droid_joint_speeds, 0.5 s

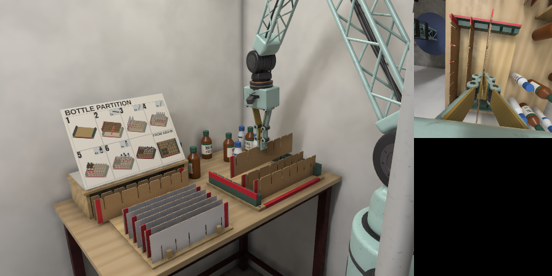R joints 16 31 117 -5 32 -102, 662 -196 170, 0 -4 -100, 100 0 0, 1. Torso joints 147. Camera -198 757 620, 75 -58 -31, -62 -78 -4

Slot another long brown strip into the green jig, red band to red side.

[0.00, 0.04, 0.02, -0.01, -0.06, 0.01, 1.00, 0.000]
